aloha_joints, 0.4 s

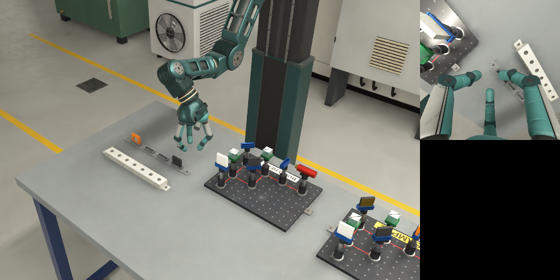R joints 1 24 80 41 -111 79, 504 62 967, 7 2 -100, 36 -93 1, 37, tips 0 -27 152, 23 13 152, -23 13 152. Torso joints 832. Base. Camera 1305 788 1768, -63 -51 -59, -64 77 2
[0.021, 0.417, 1.395, 0.718, -1.945, 1.383, 0.25, 0.000, -0.027, 0.152, 0.023, 0.013, 0.152, -0.023, 0.013, 0.152, 0.832, 0.000, 0.000, 0.000]

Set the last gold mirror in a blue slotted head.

[0.106, 0.524, 1.092, 0.617, -1.967, 1.098, 0.25, 0.000, -0.027, 0.152, 0.023, 0.013, 0.152, -0.024, 0.013, 0.152, 0.832, 0.000, 0.000, 0.000]
